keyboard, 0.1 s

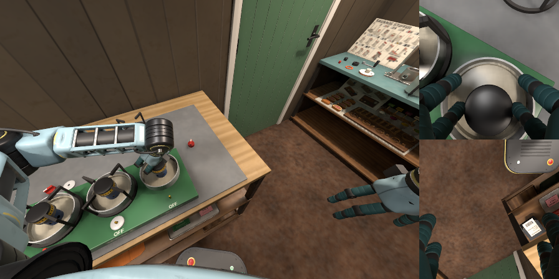R 371 392 104, 0 100 -1, -99 0 11, 112, tips 19 -66 131, 19 66 131, -19 66 131, -19 -66 131. L -206 482 302, -38 89 25, 54 0 84, 61, tips 18 39 132, 19 -38 131, -19 -35 132, -19 34 132. Base. Camera 611, 0 77 64, 100 0 0

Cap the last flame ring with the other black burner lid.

L> z22 middle 0 -2 1 ring 0 3 1
